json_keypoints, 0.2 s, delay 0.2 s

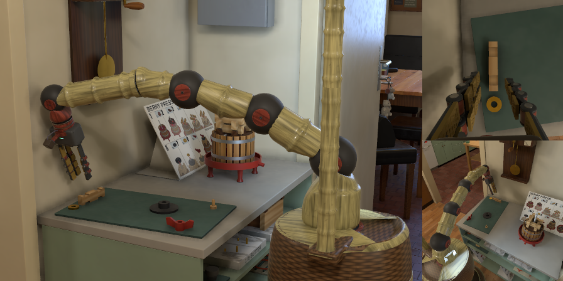R 830 142 116, 1 -37 -93, -100 -5 1, 40. Base. Camera -570 1663 715, 50 -83 -24, -86 -52 0
{"arm": {"points": [828.3, 186.9, 227.2, 859.9, 143.8, 115.6, 799.6, 141.0, 115.9]}, "base": [0.0, 0.0, 0.000]}

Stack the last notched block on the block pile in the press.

{"arm": {"points": [829.8, 190.8, 195.9, 861.0, 147.3, 84.3, 800.6, 146.0, 84.3]}, "base": [0.1, 0.1, 0.000]}
